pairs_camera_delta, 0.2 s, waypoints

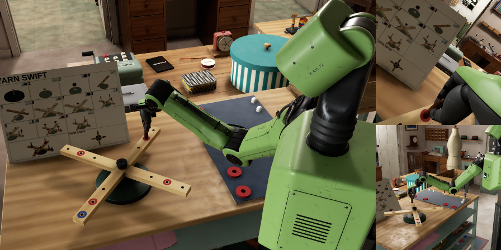R -142 4 1354, -5 79 61, -34 -58 74, 1, tips 16 35 123, 16 58 125, 7 45 62, -11 43 55. Base. Camera 947, 1 -80 -60

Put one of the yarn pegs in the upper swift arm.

position x=+0 y=+0 z=-2 grip=-1 thumb thumb_x=+1 thumb_y=+16 thumb_z=-5 index index_x=+3 index_y=-18 index_z=-7 middle middle_x=+0 middle_y=+0 middle_z=+0 ring ring_x=+0 ring_y=+0 ring_z=+0 | base forward=+0 left=+0 turn_left=+0.0
